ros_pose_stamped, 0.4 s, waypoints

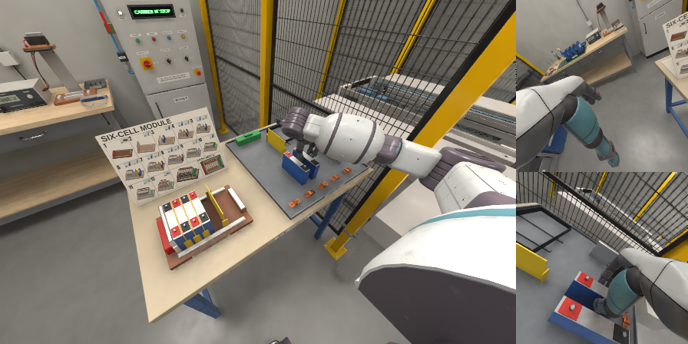R 602 -518 95, 0 -4 -100, 10 -99 4, 31, tips 21 32 153, 29 83 154, 6 83 154. L 456 519 330, 1 0 -100, -94 -34 0, 119, tips 21 13 152, 30 -130 154, 6 -130 154. Base. Head -28 46. Camera 169 -38 617, 61 -33 -72, -47 -88 0
right_pose: {position: {x: 0.6024, y: -0.5181, z: 0.0953}, orientation: {x: 0.999, y: 0.050, z: 0.000, w: 0.019}}
right_gripper: {position: 0.0306}
right_thumb: {thumb_x: 0.0211, thumb_y: 0.0322, thumb_z: 0.1527}
right_index: {index_x: 0.0294, index_y: 0.0835, index_z: 0.1543}
right_middle: {middle_x: 0.0059, middle_y: 0.0829, middle_z: 0.1545}
left_pose: {position: {x: 0.4562, y: 0.5189, z: 0.3297}, orientation: {x: -0.819, y: 0.573, z: -0.004, w: 0.000}}
left_gripper: {position: 0.1190}
left_thumb: {thumb_x: 0.0214, thumb_y: 0.0135, thumb_z: 0.1519}
left_index: {index_x: 0.0299, index_y: -0.1296, index_z: 0.1536}
left_middle: {middle_x: 0.0058, middle_y: -0.1301, middle_z: 0.1545}
base: {forward: 0.0000, left: 0.0000, turn_left: 0.000}
head: {pan: -0.488, tilt: 0.802}

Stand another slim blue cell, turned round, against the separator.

right_pose: {position: {x: 0.6024, y: -0.5182, z: 0.0954}, orientation: {x: 0.998, y: 0.056, z: 0.002, w: 0.019}}
right_gripper: {position: 0.0225}
right_thumb: {thumb_x: 0.0212, thumb_y: 0.0363, thumb_z: 0.1537}
right_index: {index_x: 0.0294, index_y: 0.0774, index_z: 0.1548}
right_middle: {middle_x: 0.0059, middle_y: 0.0812, middle_z: 0.1544}
left_pose: {position: {x: 0.4562, y: 0.5187, z: 0.3290}, orientation: {x: -0.817, y: 0.577, z: -0.004, w: 0.000}}
left_thumb: {thumb_x: 0.0213, thumb_y: 0.0135, thumb_z: 0.1519}
base: {forward: -0.0002, left: -0.0002, turn_left: 0.000}
